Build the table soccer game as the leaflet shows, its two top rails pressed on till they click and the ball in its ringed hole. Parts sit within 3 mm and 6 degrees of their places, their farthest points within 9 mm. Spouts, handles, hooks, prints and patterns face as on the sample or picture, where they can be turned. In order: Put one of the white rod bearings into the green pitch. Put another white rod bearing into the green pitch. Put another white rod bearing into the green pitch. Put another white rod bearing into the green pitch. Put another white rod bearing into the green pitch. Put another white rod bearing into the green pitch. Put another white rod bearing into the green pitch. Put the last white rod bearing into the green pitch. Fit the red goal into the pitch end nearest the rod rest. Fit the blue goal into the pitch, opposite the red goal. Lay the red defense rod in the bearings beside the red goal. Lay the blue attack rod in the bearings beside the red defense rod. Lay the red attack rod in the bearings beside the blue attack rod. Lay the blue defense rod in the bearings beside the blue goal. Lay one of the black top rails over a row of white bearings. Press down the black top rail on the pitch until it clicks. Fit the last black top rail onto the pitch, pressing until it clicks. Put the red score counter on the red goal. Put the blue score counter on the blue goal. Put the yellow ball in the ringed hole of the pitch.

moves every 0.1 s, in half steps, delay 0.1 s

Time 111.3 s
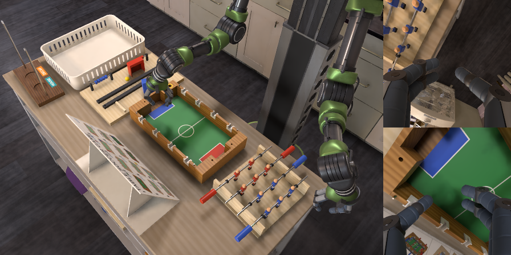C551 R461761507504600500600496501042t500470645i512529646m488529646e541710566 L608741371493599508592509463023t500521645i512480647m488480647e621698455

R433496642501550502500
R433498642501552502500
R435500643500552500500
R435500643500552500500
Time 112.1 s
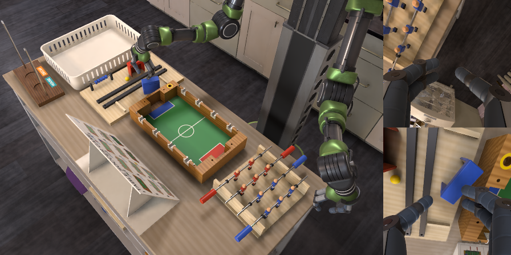C551 R439761553503600498584496446042t500470645i512529646m488529646e533709575 L607741371493599508592509463023t500521645i512480647m488480647e621698455

R438500638500548500500
R441498629500544500500
R453498606500536500500
R464498577500526500500
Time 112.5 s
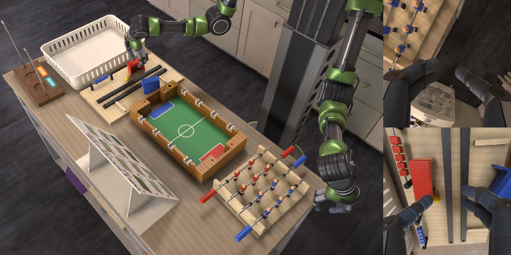C551 R429761574502600496568496427042t500470645i512529646m488529646e525707578 L607741371494600508592509463023t500521645i512480647m488480647e621698455

R479498547
hold
R499498509503502501500
R503498501
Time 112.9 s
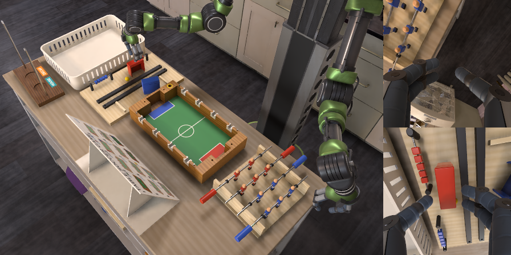C551 R426761580502600497563496422042t500470645i512529646m488529646e522705580 L607741372494600508592509463023t500521645i512480647m488480647e621698455

hold
hold
R502506499
R502514499
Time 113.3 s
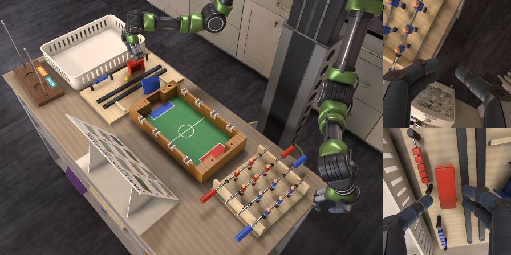C551 R426761579502600497563497422042t500470645i512529646m488529646e522706579 L607741371494600508592509463023t500521645i512480647m488480647e621698455

R502528499
R504536499
R504536501
R503528501
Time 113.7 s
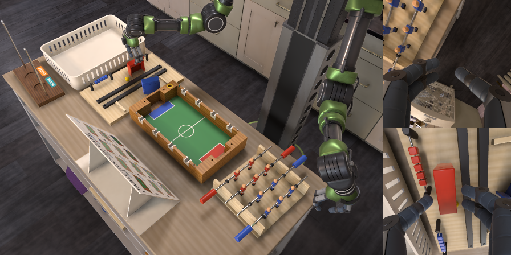C551 R427766579502600497563497422042t500470645i512529646m488529646e522706579 L607741371494600508592509463023t500521645i512480647m488480647e621698455

R503518501
hold
hold
hold
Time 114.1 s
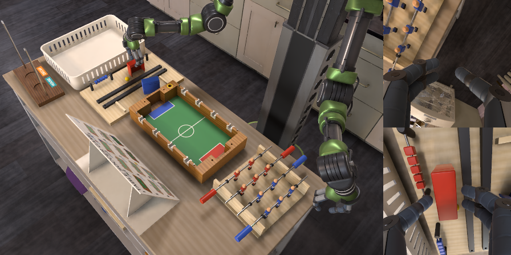C551 R427768579502600497563497422042t500470645i512529646m488529646e522706579 L607741371494600508592509463023t500521645i512480647m488480647e621698455

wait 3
R503498501
hold
hold
Rt500504500i500495500m500496500
hold
Rt500504500m500495500
Rt500504500i500496500m500496500
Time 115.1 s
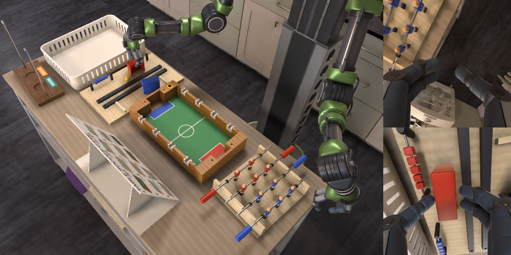C551 R427768579502600497563497422035t500473645i512525646m488526646e522706579 L607741371494600508592509463023t500521645i512480647m488480647e621698455

Rt500504500i500496500m500496500
Rt500504500i500496500m500496500
Rt500499500i500501500m500496500
Rt500502500i500499500m500499500
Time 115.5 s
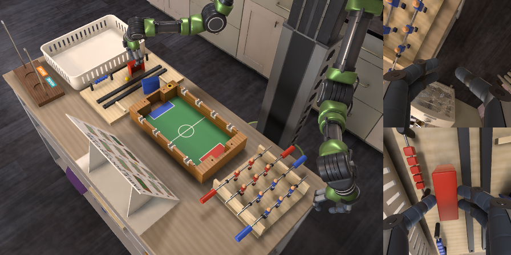C551 R427768579502600497563497422030t500476645i512523647m488522647e522706579 L607741371494600508592509463023t500521645i512480647m488480647e621698455

Rt500505499i500496499m500497499
Rt500509497i500493498m500495498
R503494501
R502482499t500509497i500493498m500494498
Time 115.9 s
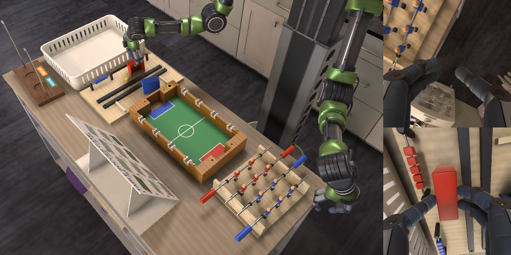C551 R427768579502600497563497422028t500477645i512522646m488522646e522706579 L607741371494600508592509463023t500521645i512480647m488480647e621698455

R502464499t500508498m500493498
R504440499500502500500
R511424488500510500500
R522412470501522502500
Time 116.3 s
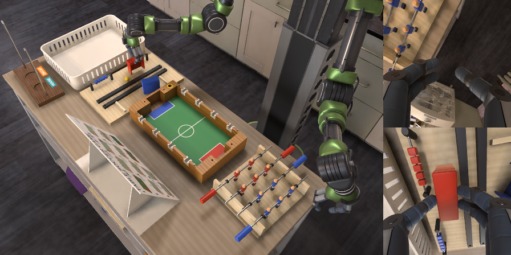C551 R428759578502600497561497420028t500477645i512522646m488522646e523706579 L607741372494600508592509463023t500521645i512480647m488480647e621698455

R534414445499538504500
R545420418497556509500
R547434398493566517500
R540448386487572525500
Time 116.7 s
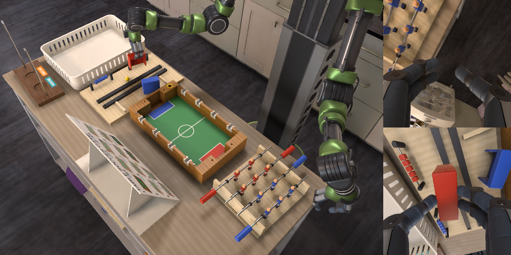C551 R433748567496600496539498408028t500477645i512522646m488522646e525706575 L607741372494600508592509463023t500521645i512480647m488480647e621698455

R534464377481574532500
R526476374473572534500
R520486369465568535500
R517490366458564533500
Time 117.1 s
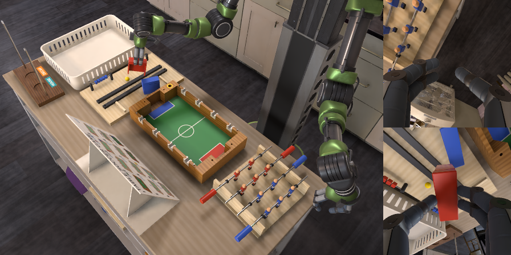C551 R437743546474596489501489401028t500477645i512522646m488522646e528707570 L607741371494600508592509463023t500521645i512480647m488480647e621698455

R520492361452560528500
R525494357447558524500
R535494356444554514500
R546496357442550504500
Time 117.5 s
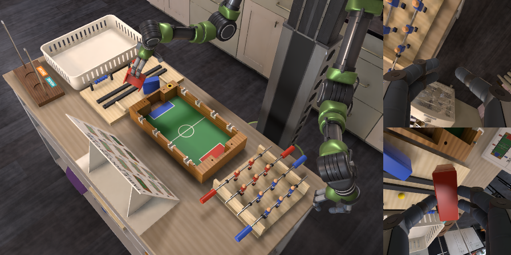C551 R441742519454585474470458415028t500477645i512522646m488522646e531707566 L607741371494600508592509463023t500521645i512480647m488480647e621698455

R557496359442548496500
R567496362443546487500
R577496368445544480500
R584496371447540473500
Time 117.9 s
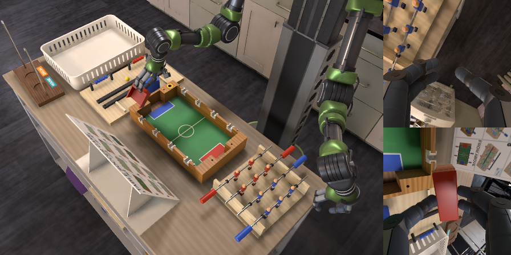C551 R450741499450578463450439438028t500477645i512522646m488522646e534707562 L607741371494600508592509463023t500521645i512480647m488480647e621698455

R594496377453540465500
R603496384457540459500
R611498394465542452500
R620498404474544447500
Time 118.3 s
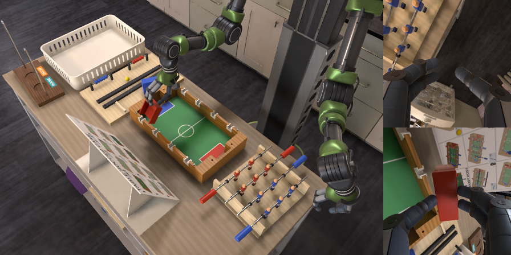C551 R466741479456578455427440467028t500477645i512522646m488522646e536707559 L608741371494600508592509463023t500521645i512480647m488480647e622698455

R627500418485548442500
R631502432497550438500
R631504444507552439500
R631504455516556440500
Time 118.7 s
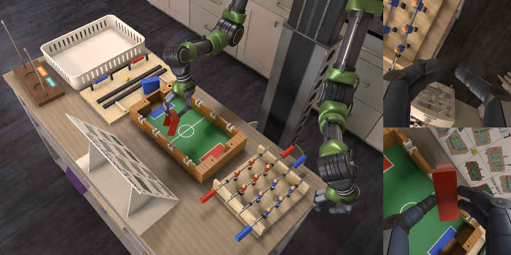C551 R487742467471588462406467493028t500477645i512522646m488522646e538706554 L608741371494600508592509463023t500521645i512480647m488480647e622698455

R628506460522560446500
R623506464526564451500
R620512463529568459500
R615518458529570467500
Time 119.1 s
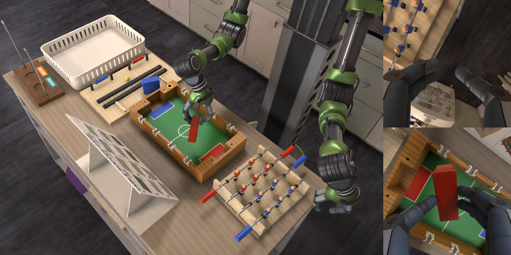C551 R507743460488598482403492525028t500477645i512522646m488522646e540704548 L608741371494599508592509463023t500521645i512480647m488480647e622698455

R608526450527572474500
R601536442522574482500
R584538443515568489500
R566532451508554493500
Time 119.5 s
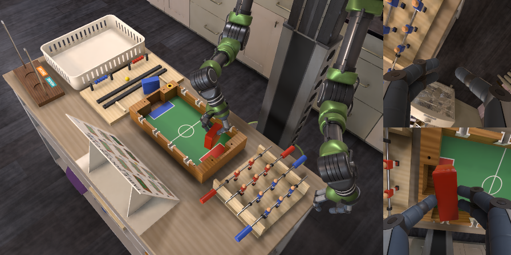C551 R524749451496600500420497560028t500477645i512522646m488522646e544702542 L608741371494599508592509463023t500521645i512480647m488480647e621698455

R542522467505536496500
R522512484
hold
hold
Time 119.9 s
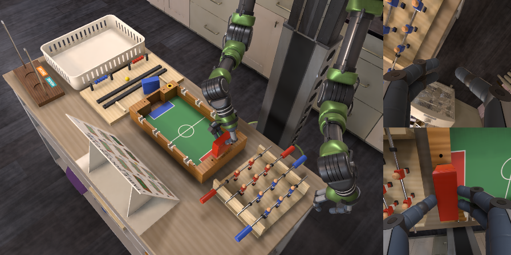C551 R530752447498600503430496572028t500477645i512522646m488522646e546702540 L608741371493599508592509463023t500521645i512480647m488480647e621698455

hold
hold
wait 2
R497498505
hold
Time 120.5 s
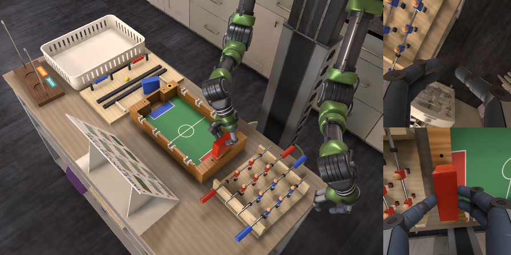C551 R529752447497600503431496572028t500477645i512522646m488522646e546702540 L608741371493599508592509463023t500521645i512480647m488480647e622698455

hold
hold
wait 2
R501500504498500501500
hold
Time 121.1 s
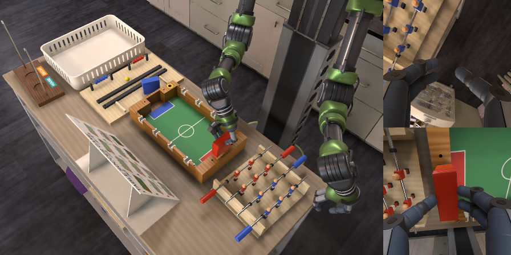C551 R529752447497600503431496572028t500477645i512522646m488522646e546702541 L608741371493599508592509463023t500521645i512480647m488480647e621698455

R501506504498502501500
R501508504
R501512504
R499514504
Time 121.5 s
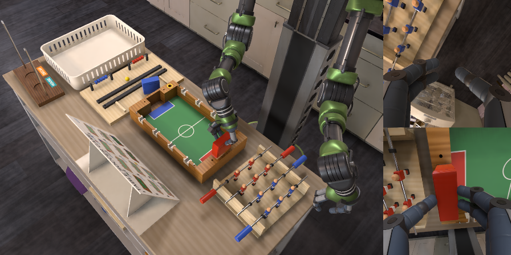C551 R529753447497600502431497572028t500477645i512522646m488522646e547702541 L608741371493599508592509463023t500521645i512480647m488480647e621698455

R499514504
R499514504
R501514504
R501514504
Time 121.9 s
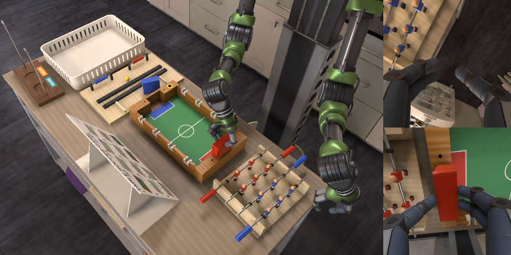C551 R529756447497600502431497573028t500477645i512522646m488522646e547702541 L608741371493599508592509463023t500521645i512480647m488480647e621698455

R501514502
R501514502
R499512503
R499512504
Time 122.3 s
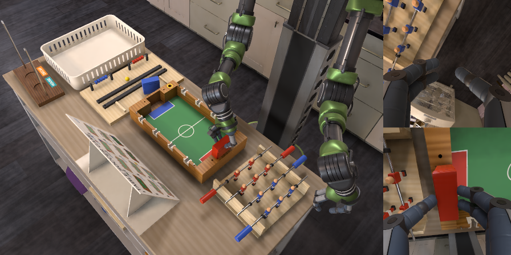C551 R529759447497600502431497572028t500477645i512522646m488522646e547702541 L608741371493599508592509463023t500521645i512480647m488480647e621698455

R499512504
R501514504
R501514502
R501514502
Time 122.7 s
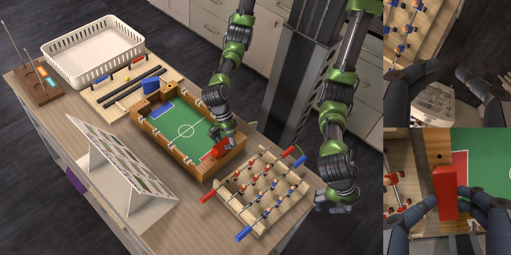C551 R529761447497600502431497573028t500477645i512522646m488522646e547702541 L608741371493599508592509463023t500521645i512480647m488480647e621698455

R501514502
R501514504
R501512504
R499512504
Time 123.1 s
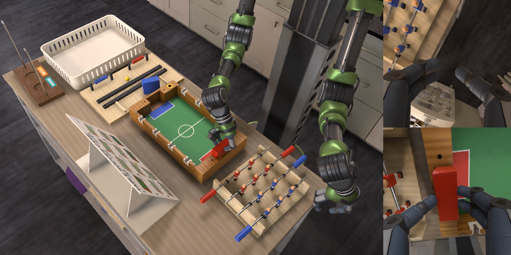C551 R529764447497600502431497572028t500477645i512522646m488522646e547702541 L608741371493599508592509463023t500521645i512480647m488480647e621698455

R499514504
R499514503
R501514502
R501512502
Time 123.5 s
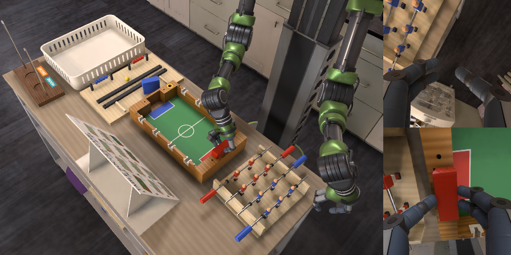C551 R529766447497600502431497572028t500477645i512522646m488522646e547702541 L608741371493599508592509463023t500521645i512480647m488480647e621698455

R501512504
R501512504
R501514504
R499514503
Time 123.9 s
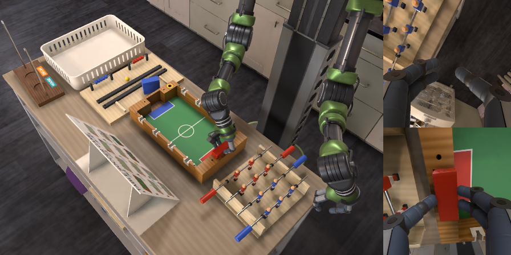C551 R529769447497600502431497573028t500477645i512522646m488522646e547702541 L608741371493599508592509463023t500521645i512480647m488480647e621698455

R499512503
R499508503
hold
hold
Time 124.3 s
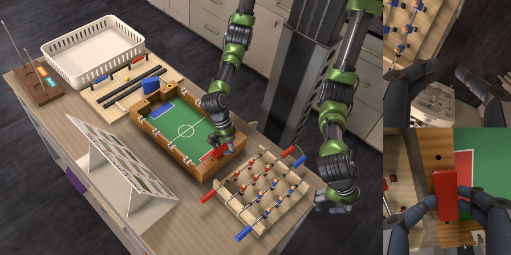C551 R529771447497600502431497573028t500477645i512522646m488522646e546702541 L608741371493599508592509463023t500521645i512480647m488480647e621698455

hold
Rt500504499i500496499m500496499
Rt500501500i500499500m500499500
Rt500499500i500502500m500502500
Rt500497500i500503500m500503500
Rt500496500i500504500m500504500
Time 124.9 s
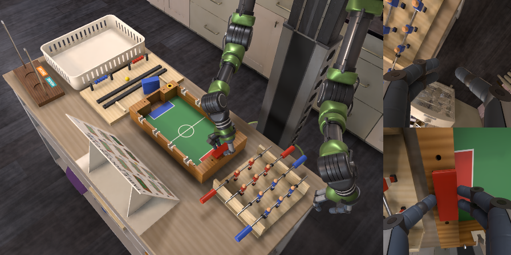C551 R529770447497600502431497573031t500476645i512523647m488523646e546702541 L608741371493599508592509463023t500521645i512480647m488480647e621698455

Rt500495500i500505500m500505500
Rt500496500
hold
hold
